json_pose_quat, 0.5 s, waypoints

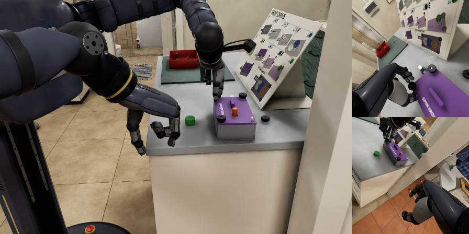R 452 -108 1005, 0 0 -100, 69 72 0, 27, tips 15 17 124, 15 75 125, 6 43 74, -10 41 66, -21 39 59. L 470 295 950, 1 0 -100, 16 -99 0, 32, tips 15 -23 124, 24 -70 125, 6 -71 125, -10 -40 66, -21 -39 59. Base. Camera 656 -509 1286, -34 83 -45, 93 36 -4
{"right": {"position": [0.452, -0.108, 1.005], "rotation": [0.001, 0.374, 0.928, 0.000], "gripper": 0.027, "thumb": [0.015, 0.017, 0.124], "index": [0.015, 0.075, 0.125], "middle": [0.006, 0.043, 0.074], "ring": [-0.010, 0.041, 0.066], "little": [-0.021, 0.039, 0.059]}, "left": {"position": [0.470, 0.295, 0.950], "rotation": [0.000, 0.997, 0.078, 0.005], "gripper": 0.032, "thumb": [0.015, -0.023, 0.124], "index": [0.024, -0.070, 0.125], "middle": [0.006, -0.071, 0.125], "ring": [-0.010, -0.040, 0.066], "little": [-0.021, -0.039, 0.059]}, "base": [0.000, 0.000, 0.000]}

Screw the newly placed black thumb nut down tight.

{"right": {"position": [0.451, -0.107, 1.006], "thumb": [0.015, 0.018, 0.124], "middle": [0.006, 0.043, 0.073], "little": [-0.021, 0.038, 0.059]}, "left": {"position": [0.469, 0.296, 0.950], "rotation": [0.002, 0.995, 0.104, 0.001]}}
